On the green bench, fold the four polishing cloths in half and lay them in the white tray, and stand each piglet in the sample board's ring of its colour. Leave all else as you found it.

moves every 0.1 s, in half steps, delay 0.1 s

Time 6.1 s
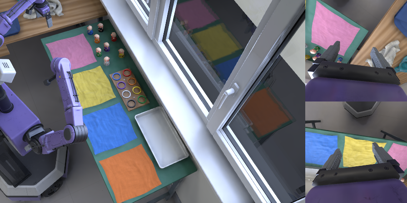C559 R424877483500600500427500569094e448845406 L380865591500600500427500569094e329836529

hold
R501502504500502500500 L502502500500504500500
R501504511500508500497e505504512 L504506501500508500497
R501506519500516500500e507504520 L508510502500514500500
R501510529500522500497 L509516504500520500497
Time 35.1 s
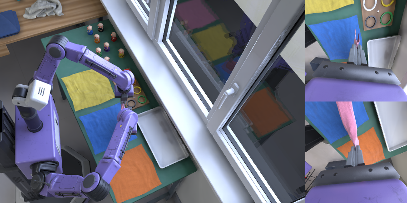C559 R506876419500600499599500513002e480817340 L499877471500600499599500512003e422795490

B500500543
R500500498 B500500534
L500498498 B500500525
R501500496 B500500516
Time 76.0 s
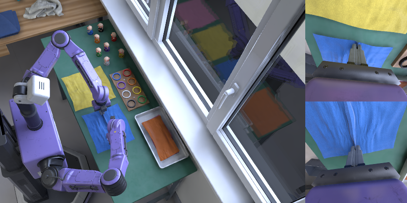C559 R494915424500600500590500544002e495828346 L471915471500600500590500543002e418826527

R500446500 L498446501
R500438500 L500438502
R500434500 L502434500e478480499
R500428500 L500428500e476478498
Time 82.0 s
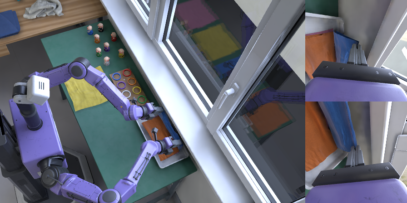C559 R577888418578550538545414522002e493838327 L554888465577551538545414523002e446824483

R470532486489500518500 L470532486491500518500
R472536487491500518500 L471534484491500518500
R472536487491500518500 L472536487491500518500
R473534485491500520500 L472534487491500518500e503512513
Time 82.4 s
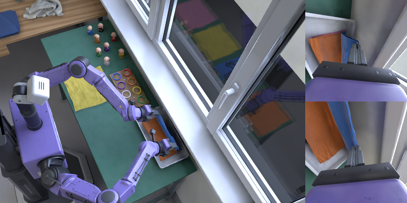C559 R572893415572561535554420527002e492836327 L548894462571561535554421527002e446824484

R473530485491500520500 L472532487491500520500
R472530487490500522500 L473530485490500522500
R472530487490500522500 L474530487490500522500
R472530487488500522500 L474530487488500522500
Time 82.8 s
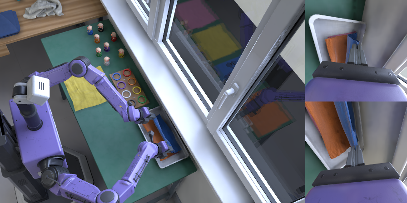C559 R567899413564570531563429531002e491835326 L544899460563571531563429531002e446825486

R473528485488500522500 L474528487488500522500
R474528487488500522500 L472528487490500522500
R474526487490502522500 L472526487490500522500
R474526487490502522500 L473526485491500520500
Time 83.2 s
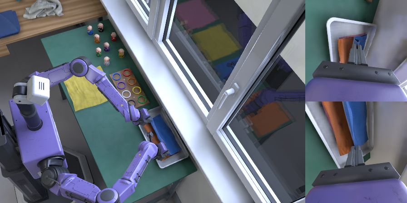C559 R562904410554580526572440536002e492834327 L539904457553580526572440536002e447828488

R476522488491500520500 L476524488491500518500
R480520491492500516500 L480520489492500516500
R484514492493500513500 L485514492493500513500
R489510495496500509500 L489510495495500511500
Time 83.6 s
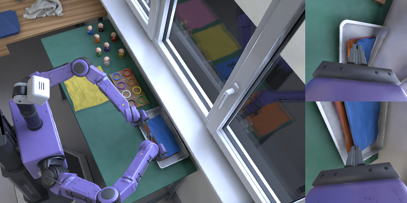C559 R558909408544587521579451538002e492834329 L535909455544587522578451538002e448830489

R493506496
hold
hold
hold
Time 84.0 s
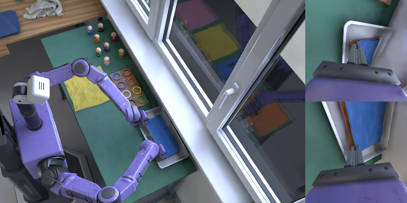C559 R557910407540590519581455539002e492834329 L534910454539590520581456539002e448831490

R500500500500500500514 L500500500500500500513
hold
hold
hold
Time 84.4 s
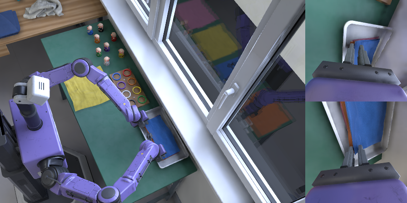C559 R557910407540590519581455539016e492834329 L534910454539590520581456539015e448831490

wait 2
R498492500 L498494500
R495484497 L495486497e496496507
R489472495 L489472495
R482460491500500502503 L482460491500500500503
R471448491497500505503 L470446488497500505500
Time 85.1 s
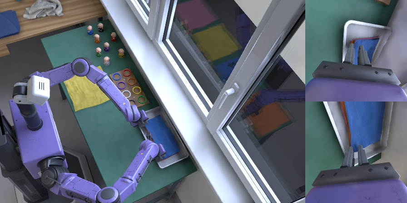C559 R556908407540589519580455539016e491833328 L533908454539590520581456539015e447830490

R459440490495500511503 L459440490495500511505
R448444495492500516500 L446444493492500516500
R436456500491500520505 L438456501491500520505e473476534
R422472513488500522500 L424472514488500522500
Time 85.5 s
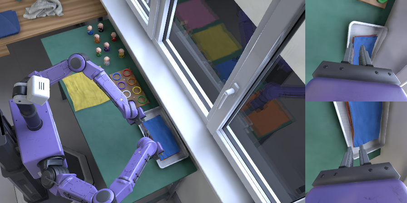C559 R550898405535592517583461540022e488829325 L526898452535592517583461540021e444824492

R411482527488500522505 L411484527490500522505
R399490542488500522500 L397490540490500522500
R390492553491500520505 L388492550490500522505e439480579
R385494562491500520500e510480544 L383494561491500520500e429488587
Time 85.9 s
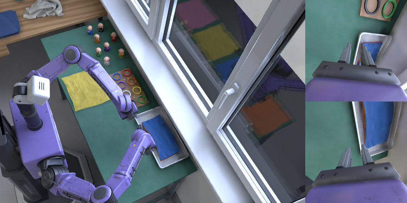C559 R535894409524597511587474542032e487824328 L512894455524597511587474542031e437820502

R386496568491500518503e512480552 L383498570491500518504e422494590
R393498574494500517500 L390500575492500516500e417500584
R400500576495500513500 L398500577494500515500e414506577
R410502580495500511500 L408502580495500513500e414514571
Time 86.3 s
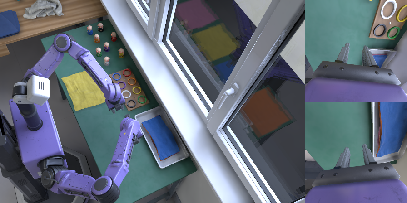C559 R515894420513599505589486543040e489820337 L492893467514599506589485543040e423818517

R415502582496500509500 L414504581497500512500e411520566
R421504585498500510500 L418506587498500510500e408528563
R422504588498500508500 L420506589498500510500e404536560
R426506591498500508500 L423506592498500510500
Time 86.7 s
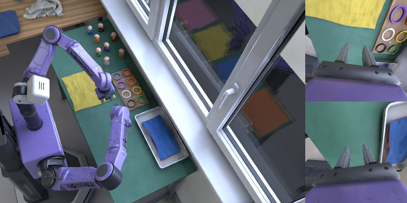C559 R500894434507600502590493543040e490818351 L477894481507600503590492544040e407821529

R427506593499500506500 L425508593498500508500
R429508593499500506500 L427510593498500508500
R431510594499500506500 L429512593
R433510594 L431512594499500506500
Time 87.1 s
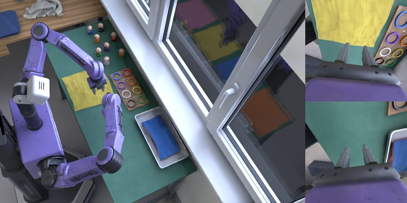C559 R487895450503600500590497543040e490818369 L463895497504600501590496544040e389829538

R435512593 L433514593
R438514592501500502500 L436516591
R440518590 L438520590
R445530589 L442532591
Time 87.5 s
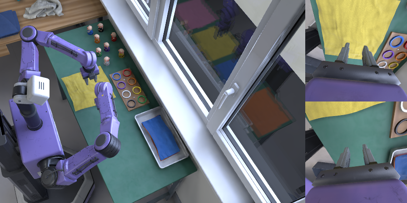C559 R475897466501600499590499543040e486821386 L452897513502600500590499544040e372844542

R447540588e459532589 L447542588
R453546579 L453548579
R463544567 L462548569501500502500e459570481
R475536551502502499500 L470540552e467544483
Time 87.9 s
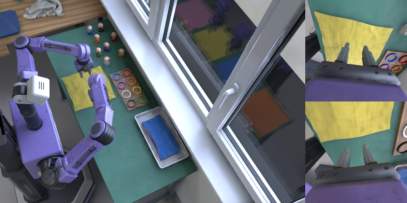C559 R465903481500600499590500543040e479827401 L442903528502600500590499544040e360864541

R484528537 L480530540e476528488
R493516521 L488516522e487518493
L495508511e495510497
R500502502 Le498502500
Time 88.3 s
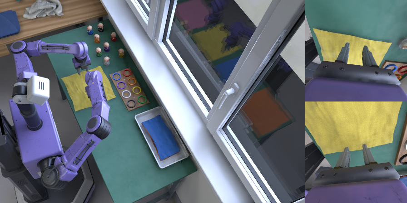C559 R461909489501600500590500543040e475832409 L438908535501600500590499543040e355870538

hold
hold
hold
R500508498 L499508498
